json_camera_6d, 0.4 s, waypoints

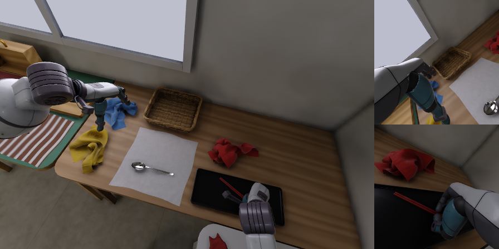R 246 312 750, -7 57 82, 72 -54 44, 0, tips 24 43 133, 27 70 135, 9 55 81. L -274 -42 683, -7 58 81, -46 71 -54, 119, tips 22 14 152, 30 -130 154, 6 -130 154. Base. Camera 777, 7 -58 -81
{"right": {"position": [0.246, 0.312, 0.750], "rotation": [-0.692, -0.618, 0.373, 0.718, -0.538, 0.442], "gripper": 0.000, "thumb": [0.024, 0.043, 0.133], "index": [0.027, 0.070, 0.135], "middle": [0.009, 0.055, 0.081]}, "left": {"position": [-0.274, -0.042, 0.683], "rotation": [0.886, 0.410, -0.216, -0.458, 0.707, -0.539], "gripper": 0.119, "thumb": [0.022, 0.014, 0.152], "index": [0.030, -0.130, 0.154], "middle": [0.006, -0.130, 0.154]}, "base": [0.000, 0.000, 0.000]}

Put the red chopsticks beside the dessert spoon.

{"right": {"position": [0.248, 0.306, 0.739], "rotation": [-0.693, -0.617, 0.374, 0.718, -0.537, 0.443], "gripper": 0.000, "thumb": [0.024, 0.047, 0.132], "index": [0.027, 0.066, 0.134], "middle": [0.009, 0.055, 0.081]}, "left": {"position": [-0.274, -0.042, 0.683], "rotation": [0.886, 0.410, -0.216, -0.458, 0.707, -0.539], "gripper": 0.119, "thumb": [0.022, 0.014, 0.152], "index": [0.030, -0.130, 0.154], "middle": [0.006, -0.130, 0.154]}, "base": [0.000, 0.000, 0.000]}
